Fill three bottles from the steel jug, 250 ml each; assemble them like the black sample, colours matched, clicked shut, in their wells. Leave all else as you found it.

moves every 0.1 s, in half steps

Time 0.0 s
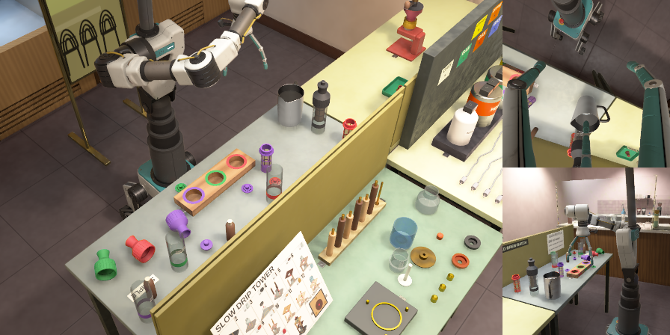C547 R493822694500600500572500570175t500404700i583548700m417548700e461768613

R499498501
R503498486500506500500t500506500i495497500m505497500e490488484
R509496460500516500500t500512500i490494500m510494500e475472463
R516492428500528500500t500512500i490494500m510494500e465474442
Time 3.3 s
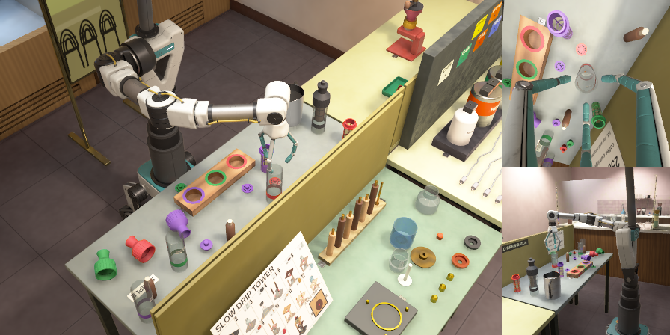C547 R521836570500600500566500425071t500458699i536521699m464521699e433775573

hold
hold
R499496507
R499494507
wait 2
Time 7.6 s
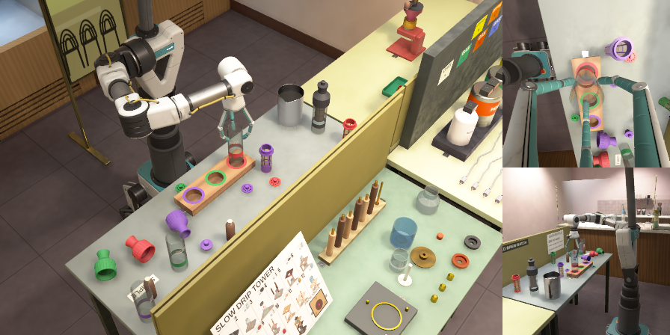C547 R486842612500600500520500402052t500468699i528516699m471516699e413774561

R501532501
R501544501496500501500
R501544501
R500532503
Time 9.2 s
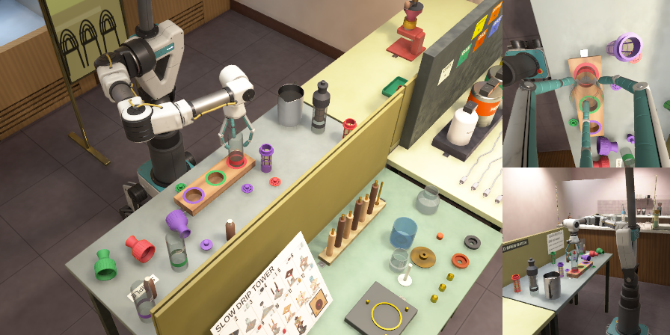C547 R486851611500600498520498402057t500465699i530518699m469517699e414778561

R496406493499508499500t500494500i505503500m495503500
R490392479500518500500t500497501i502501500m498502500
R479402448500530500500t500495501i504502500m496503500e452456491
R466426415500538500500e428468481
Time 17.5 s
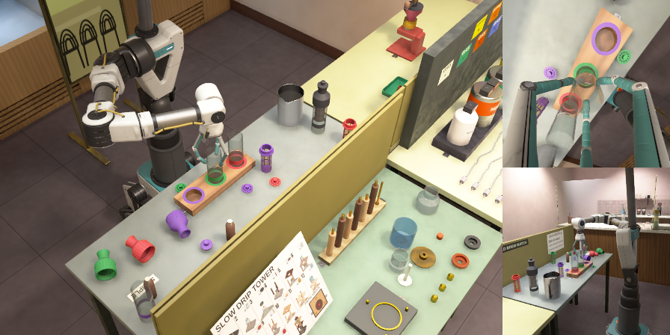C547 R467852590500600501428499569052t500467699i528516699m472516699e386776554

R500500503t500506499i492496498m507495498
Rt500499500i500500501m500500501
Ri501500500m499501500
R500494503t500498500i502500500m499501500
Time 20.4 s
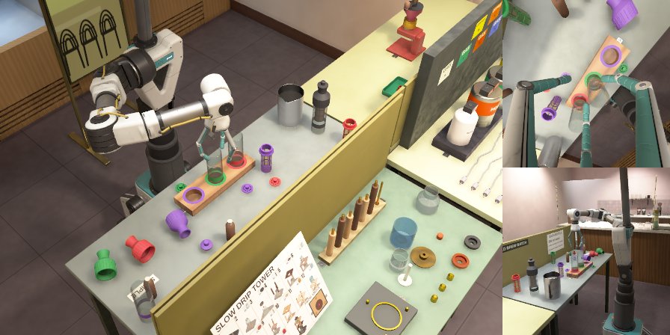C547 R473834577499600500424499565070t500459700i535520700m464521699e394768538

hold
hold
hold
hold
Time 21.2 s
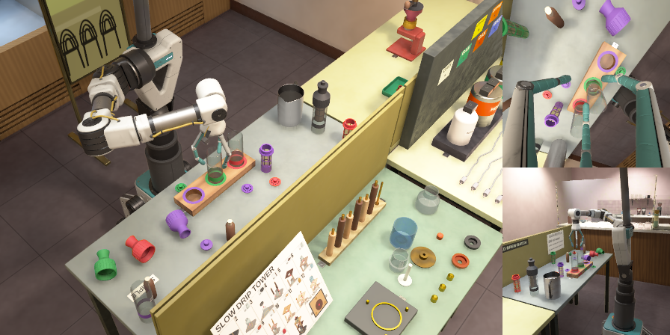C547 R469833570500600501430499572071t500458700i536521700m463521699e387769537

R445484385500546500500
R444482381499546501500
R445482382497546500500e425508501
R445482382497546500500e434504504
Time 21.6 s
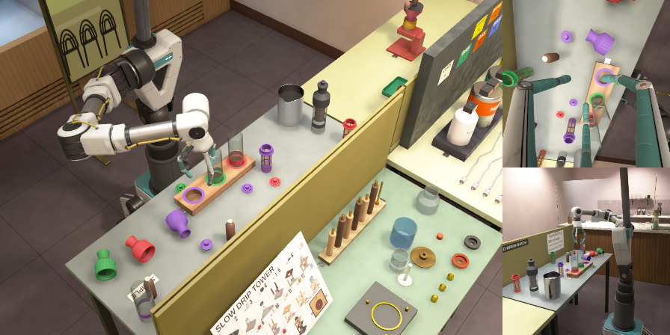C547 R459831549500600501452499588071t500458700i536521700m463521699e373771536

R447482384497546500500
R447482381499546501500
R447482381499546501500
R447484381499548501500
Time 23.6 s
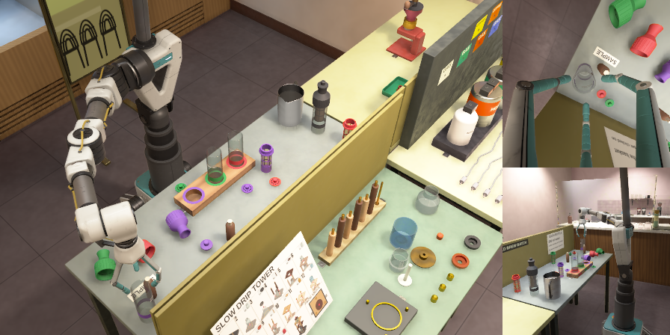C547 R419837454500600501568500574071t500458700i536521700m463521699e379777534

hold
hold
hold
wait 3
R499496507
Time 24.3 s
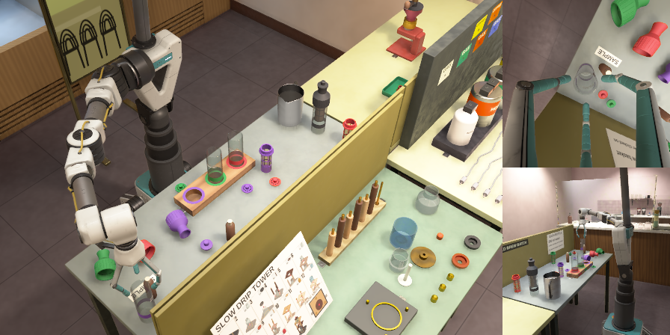C547 R419838454500600500568500573071t500458700i536521700m463521699e379778534

hold
hold
hold
R499516507
R499538507
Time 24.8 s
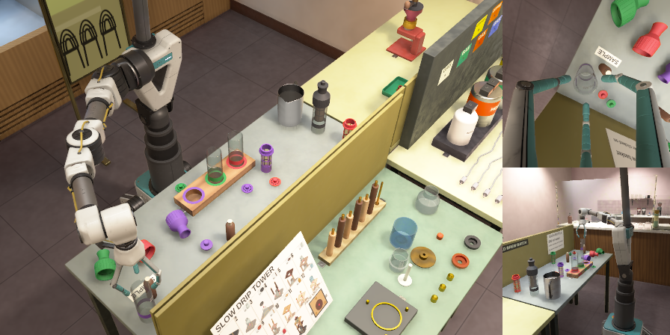C547 R419839454500600500568500573071t500458700i536521700m463521699e379778534

R497562506
R496572504t500503500i498499500m502499500
R497568503t500509500i493496500m507496500
R499554504t500511500i490494500m510494500
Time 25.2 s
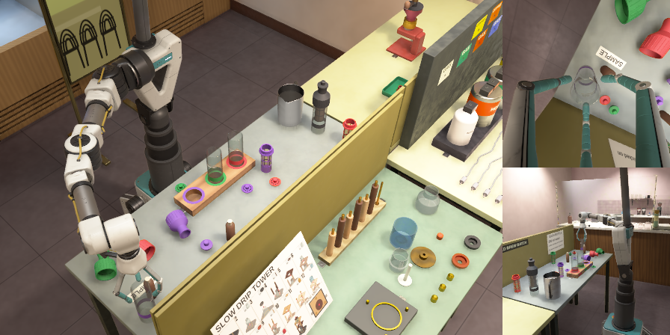C547 R419850454500600500568500573065t500462700i534520700m466519699e376783534

R499532504t500503499i496498499m504498499
Rt500507498i491495498m509495498
Rt500512497i486492497m515492497
Rt500514497i484491496m517490496
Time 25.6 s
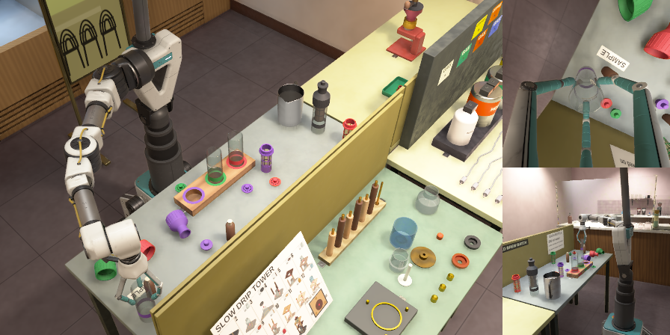C547 R419854454500600500568500573053t500468699i528516699m471517698e375785533

hold
hold
R500472506
R497444506m515490496
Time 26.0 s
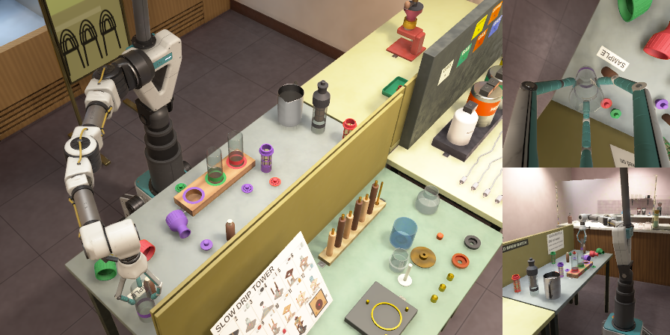C547 R419853454500600500568500573052t500468699i528516699m471517699e375785533

R492404506
R486378511
R483364517
R486366523
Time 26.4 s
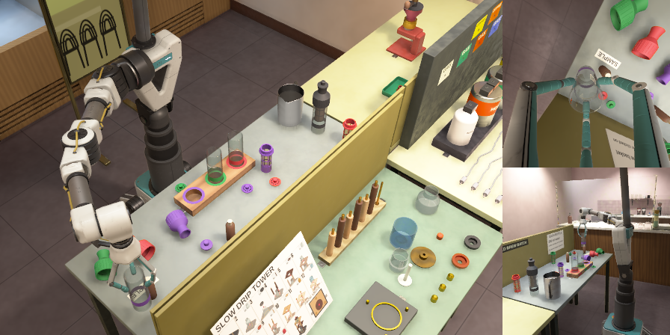C547 R417834454501600500568500573052t500468699i528516699m471517699e376777534

R489384525
R493410524
R494446517
hold
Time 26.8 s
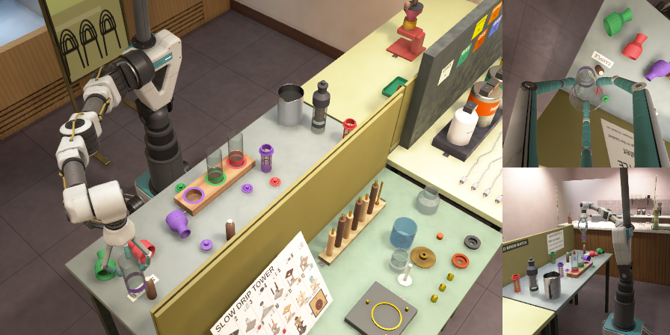C547 R415820457500600500568500574052t500468699i527516699m471517699e376769536

R497490508m515488496
hold
hold
hold
B499501500
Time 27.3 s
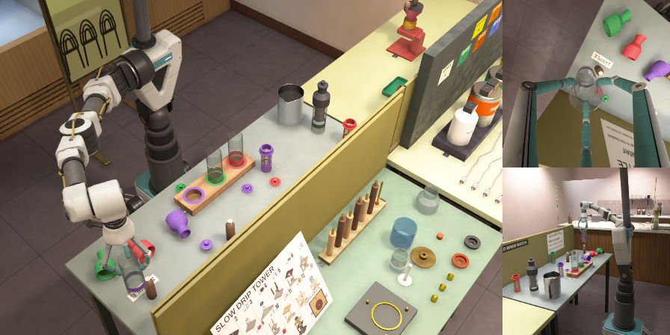C547 R415820457500600500568500573052t500468699i527516699m471517699e376769536

B495507500
B488516500
B482526500
B477535500
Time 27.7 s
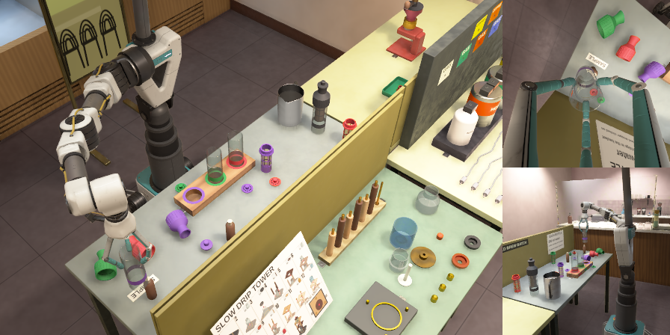C547 R416820465500600500568500573052t500468699i527516699m471516699e376769543

R506490517 B472542500
R504494516 B468547501
Rt500512498i487491497 B465551501
R497498508500500500500 B462554500
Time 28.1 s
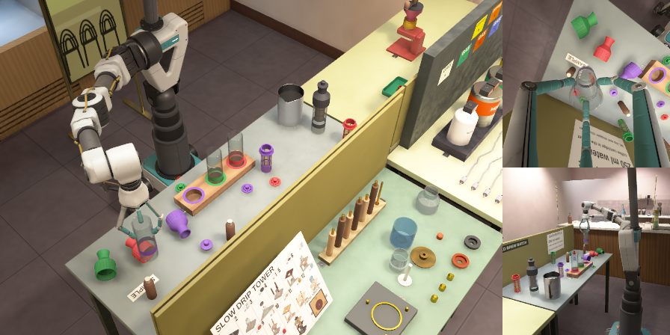C547 R421819491500600500568500574052t500467699i527516699m471516699e380769567

B461555500
B461556501
B462555501
R499498504 B463553500
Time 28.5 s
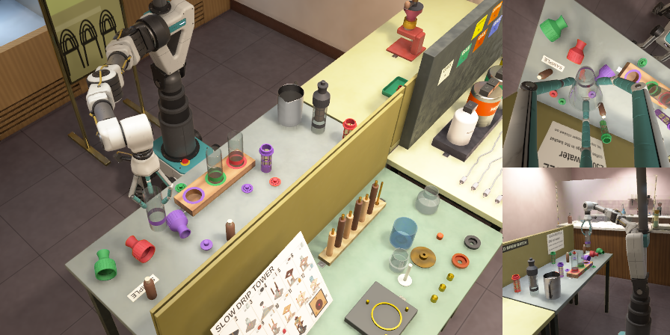C547 R425820520500600500568500574052t500467699i527516699m471516699e384769595

B466549500
B469544500
R499498501i487491496m515488495 B474538501
B479531501
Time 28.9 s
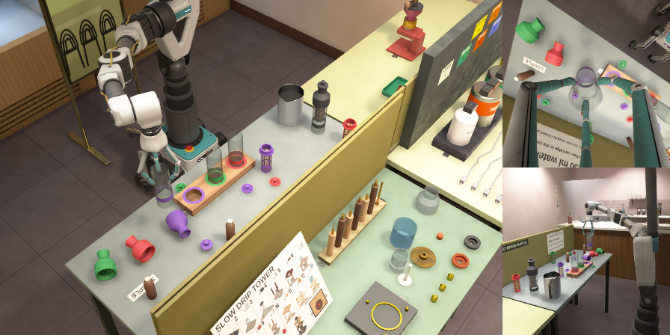C547 R428819542500600500567500574052t500467699i527515699m471516699e388769618

R497498500 B484522500
B490513500
B496505500
hold
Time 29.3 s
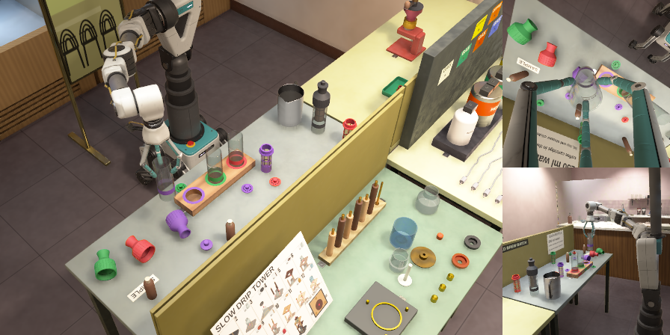C547 R428820548500600500567500574052t500467699i527515699m471516699e390769626

R500498500
hold
hold
hold
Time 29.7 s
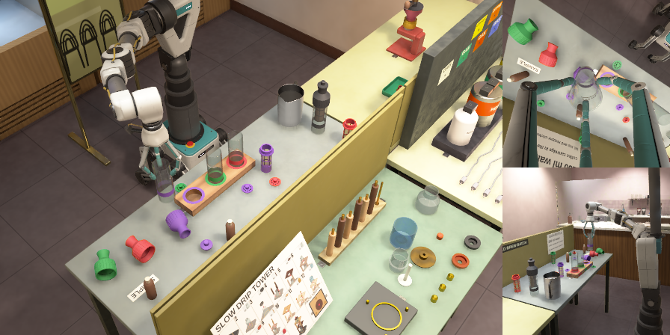C547 R428820547500600500568500574052t500467699i527515699m471516699e390769626

hold
hold
hold
hold
R510504518500506500500
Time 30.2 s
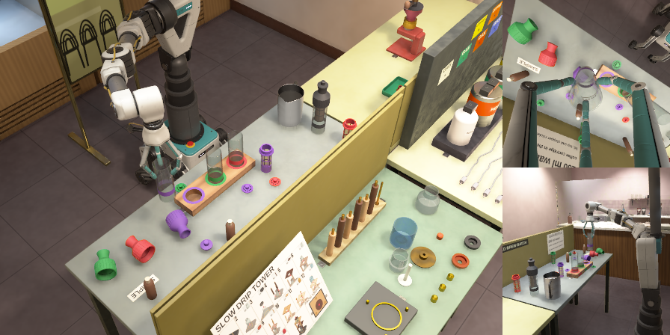C547 R429820547500600500568500574052t500467699i527515699m471516699e390769626

R523516534500512500500
R539530554500520500500t500514497i488491497m515488496
R551540568500526500500
R561550578499530499500
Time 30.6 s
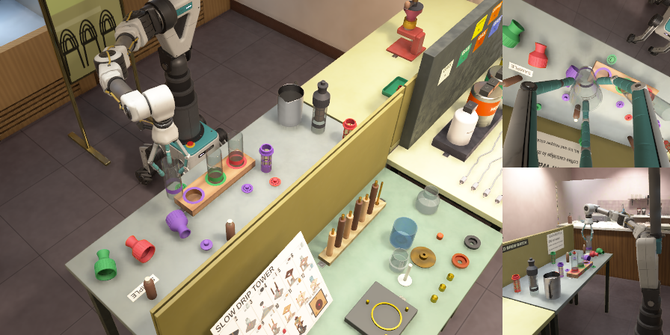C547 R435826555499600500576501565052t500467699i527515699m471516699e383772626

R563556581500532497500
R558564575501532499500
R549566564501530499500
R535558547501522499500
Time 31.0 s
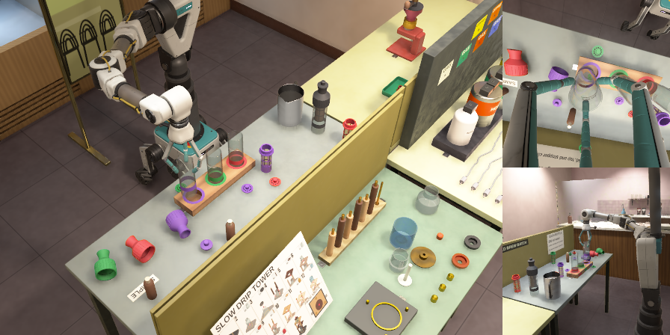C547 R445837567500600499586501550052t500467699i527515699m471516699e378778625

R521544530501514499500
R508524517
R504512510
hold
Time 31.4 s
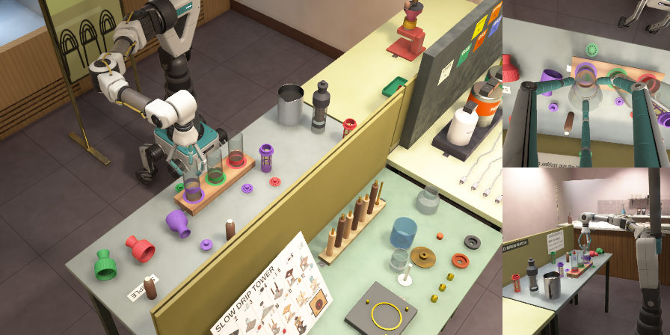C547 R447843569500600500589500546052t500467699i527515699m471516699e377780625

hold
hold
Rt499513498i489492497m515487496
hold
R500494503
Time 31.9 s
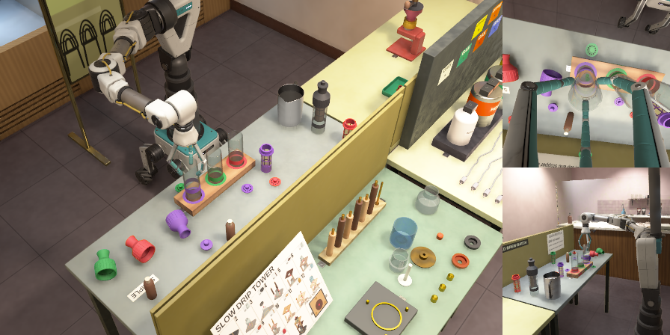C547 R447843569500600500588500547052t500467699i527515699m471515699e377780625

R501494501
hold
hold
hold
R499508504
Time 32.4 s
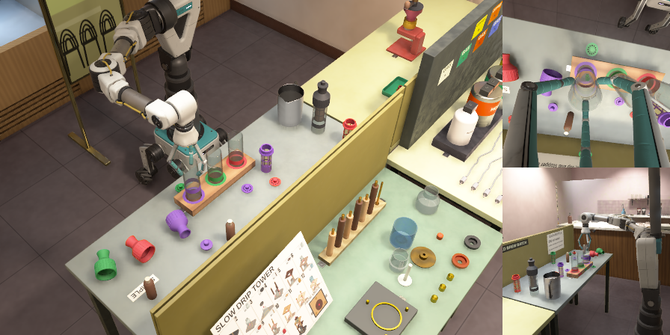C547 R447843569500600500588500547052t500467699i527515699m471515699e377780625

R499524504499500499500
R499534504
R500534503
R500524503t499514497i490492497
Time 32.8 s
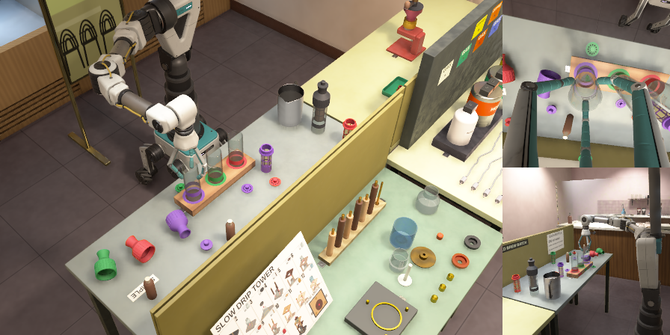C547 R447848569501600500588500547052t500467699i527515699m471515699e376783625

R500514503
hold
hold
R500496506
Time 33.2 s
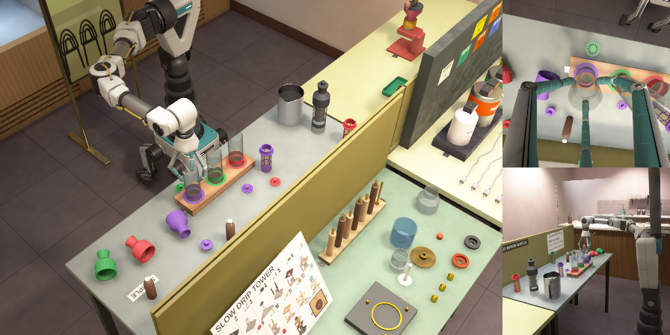C547 R447851569501600500588500547052t500467699i528514699m471515699e376783625

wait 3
R500498503t500507499i495496499m508493498
Rt500501500i500500501m500500501
Rt500499500i501500500m499500500
R499490504t500498500i501501500m499500500
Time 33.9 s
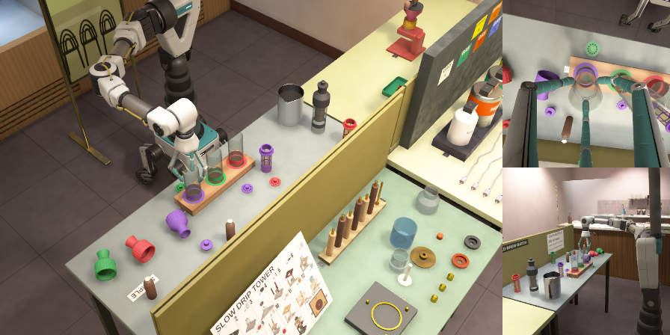C547 R448851569501600500588499547055t500465700i529515700m469516700e376784625

R499468504t500498500i502501499m499500499
R500438506t500497500i503501500m498501500
R511412517500492500500t500495500i506504500m495504500
R525402534499482501500t500498500i503502500m498502500e520460503
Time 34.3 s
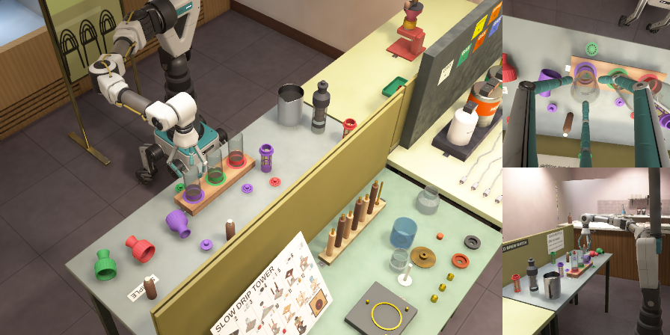C547 R448843570501600500588499547062t500462700i532517699m467518699e377781625

R549420561499470501500t500494500i506505500m495504500
R569446584499460501500t500490500i509506500m491506500
R582470599500456500500t500485500i514509500m487508500
R586484603500454500500t500484500i515509500m485509500
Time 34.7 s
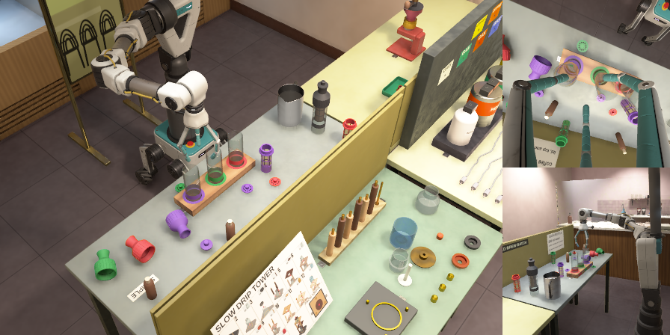C547 R458832581501600499576500565086t500450700i542524699m457524699e381776625

R587492605501456501500t500483500i515509500m485509500
R586496606501456501500t500488500i511506500
R586498606501456501500e554490500
R586498606501454499500
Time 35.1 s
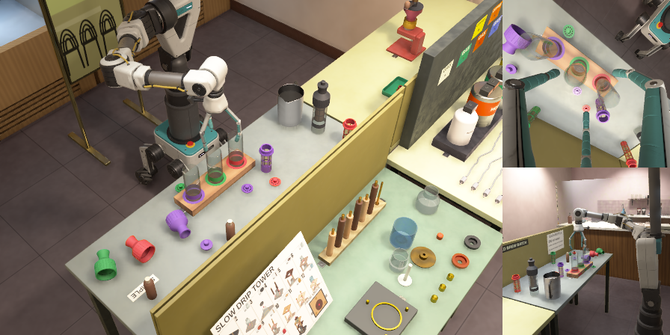C547 R473832599500600499557501582120t500433700i558533699m442533699e389775625

R586500606501454499500
R586500603501454499500
R585502605500456500500
R585502605500456500500
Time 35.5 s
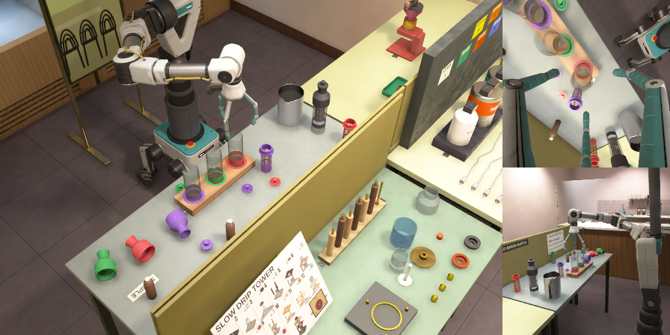C547 R488832617500600500532500595121t500433700i558533699m442533699e400773626

R586502606500456500500
R587502605500454500500
R587500605500454500500
R586502606500456500500
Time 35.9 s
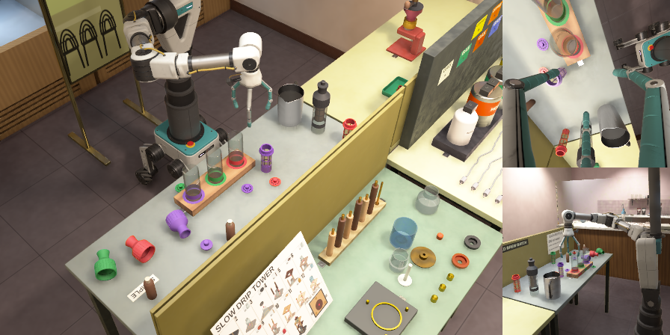C547 R503833634500600499506501600121t500433700i558533699m442533699e415772629

R585502605501456499500e586496530
R585502605501456499500
R585502605500456500500
R586504606500454500500
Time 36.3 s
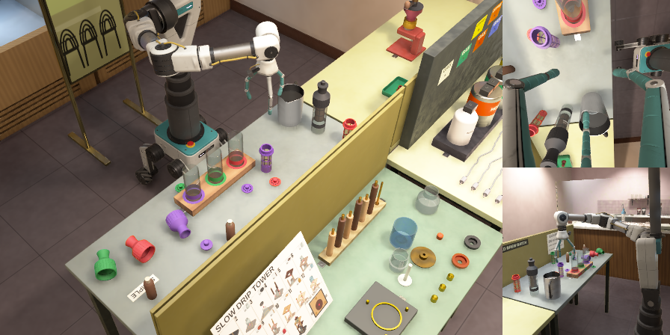C547 R517833652500600500480500598121t500433700i558533699m442533699e431771635

R587506605500454500500
R586508603501456499500
R583516603500464497500
R579524599499474499500
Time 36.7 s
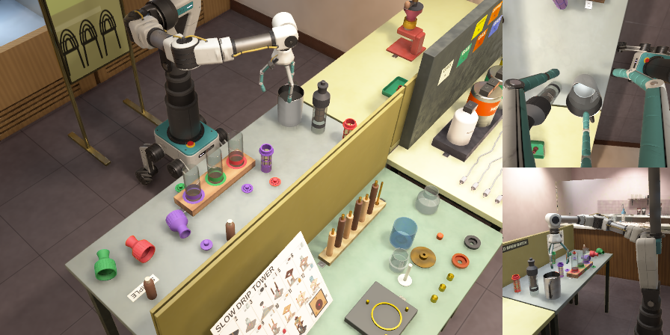C547 R532835669499600500455500589121t500433700i558533699m442533699e448772645

R562534579499486499500
R542538554
R521530530
R508518514
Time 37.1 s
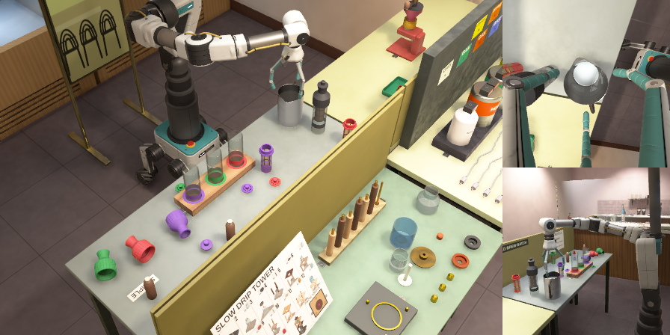C547 R541842680499600500450500586121t500433700i558533699m442533699e457775652

hold
hold
R500498503
hold
hold
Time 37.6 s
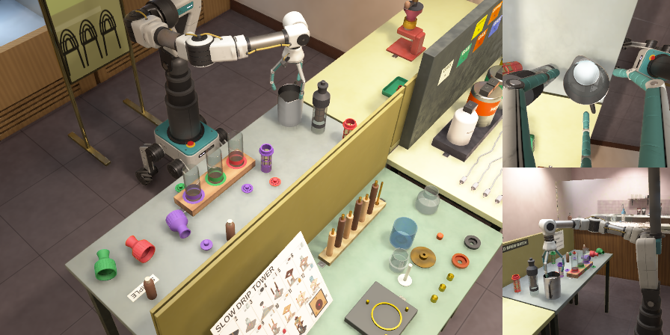C547 R542842680500600500450500586121t500433700i558533699m442533699e457776652

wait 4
R500522503
R500546503
R500574503
R500586503
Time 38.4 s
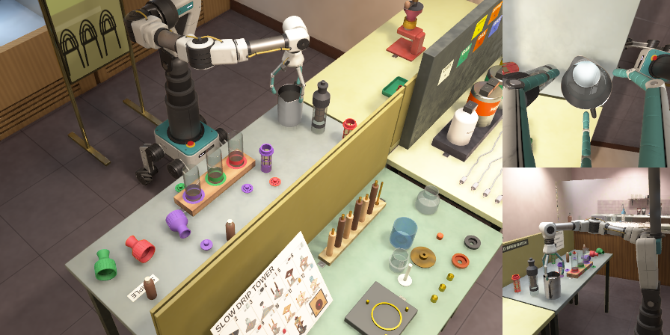C547 R542849680500600500450500586121t500433700i558533699m442533699e457779652

R499592501
R497590503t500502500i497499500m503499500
R499580504t500508500i492496500m508496500
R500566503t500511500i489494500m511494500
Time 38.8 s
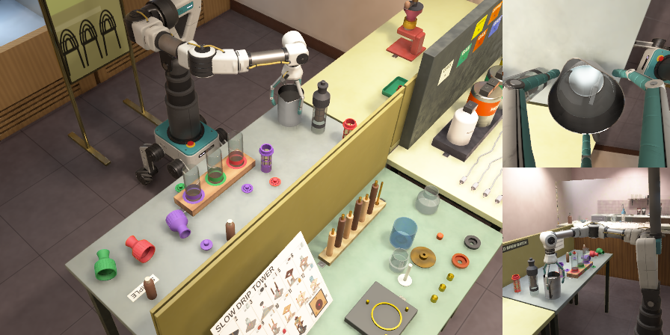C547 R542865680500600500450500586115t500436700i555532699m445532699e458787651

R500542503t500511500i489494500m510494500
Rt500512500i489494500m510494500
Rt500501500i499499500m501499500
Rt500511499i484491499m516491499
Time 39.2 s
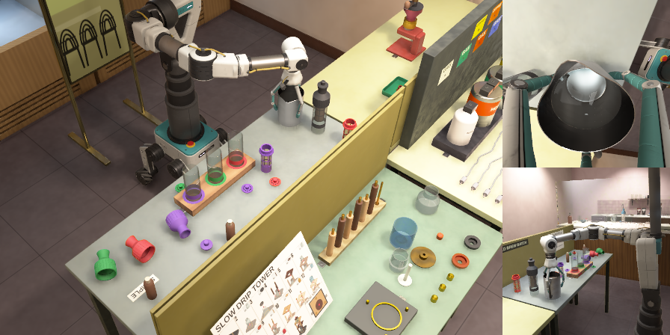C547 R542870681500600500450500586099t500444700i548528699m451528699e458790651

Rt500524497i469482495m532482495
Rt500533495i458476491m543476491
Rm542476491
Rm542475491
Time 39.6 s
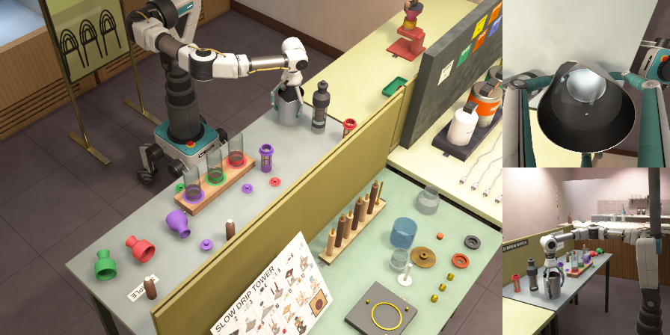C547 R542870680500600500450500586096t500446699i547527699m453528699e458790651

R499494504
R499480504
R499466504
R500452506
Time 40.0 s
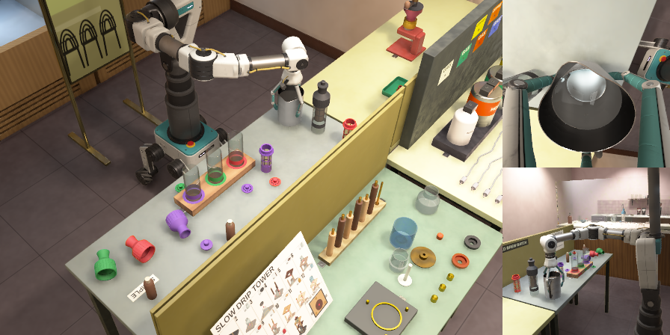C547 R542868680500600500450500586096t500447699i547527699m453528699e458789651

R501442504
R499448504
R500454503
R497468503
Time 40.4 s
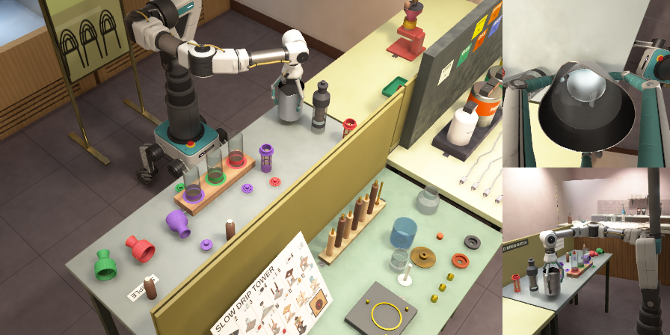C547 R542861681500600500450500586096t500447699i547527699m453528699e458785651

hold
Ri458477492
R500490503
hold
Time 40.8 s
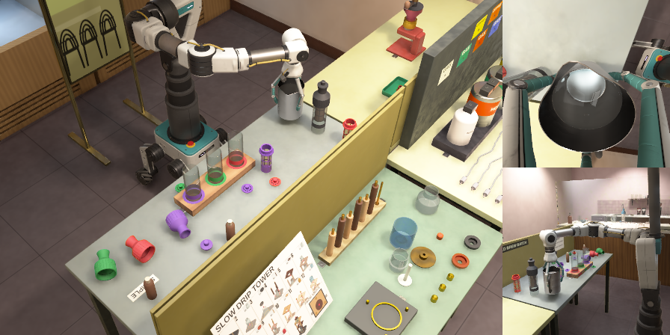C547 R542860680500600500450500586096t500447699i547528699m452528699e457785651

hold
R497482503500504500500
R496472501501510499500
R494456500501518496500
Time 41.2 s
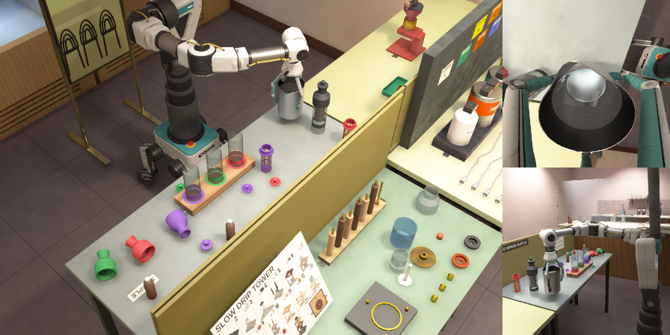C547 R542858680500600500453500588096t500447699i547528700m452528699e457784651

R492448497500526494500
R483438491501532493500
R477434486501536493500
R469430474501540493500i458478491m542476492e458464472
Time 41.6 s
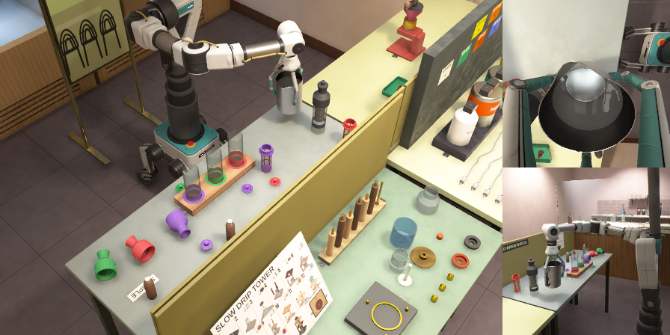C547 R539849678504600500470501595096t500447699i547528700m452528699e453780647

R465432467501544493500e452468469
R463436457501546493500m543476491e444468466
R462442453503546492500e442476465
R463448446501546490500e445478467
